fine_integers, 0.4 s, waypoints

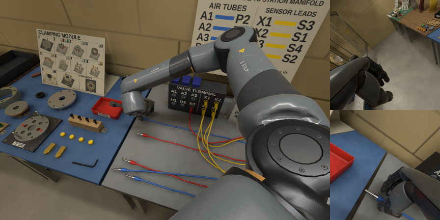R 571 -239 32, 7 4 -100, 58 -82 0, 22, tips 17 28 124, 25 66 125, 6 66 124, -13 41 67. L 247 524 510, 0 1 -100, -68 -73 -1, 22, tips 16 -28 124, 25 -66 124, 6 -66 124, -13 -40 66. Base. Head -35 48. Camera 115 -45 612, 55 -38 -74, -57 -82 0
57105,-23915,3209,-29717,-9457,-1225,2165,1681,2768,12357,2524,6602,12484,560,6565,12437,-1313,4052,6680,24662,52355,50971,-29091,11507,15,2190,1634,-2773,12358,2526,-6610,12443,560,-6617,12449,-1311,-4021,6631,0,0,0,-6099,8388

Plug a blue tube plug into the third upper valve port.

57315,-24128,1445,-29739,-9401,-1250,2191,1668,2734,12358,2519,6547,12479,560,6515,12475,-1319,4051,6691,24634,52373,50992,-29092,11506,15,2215,1640,-2751,12361,2483,-6633,12446,560,-6593,12457,-1312,-3989,6554,1,-1,-1,-6097,8391
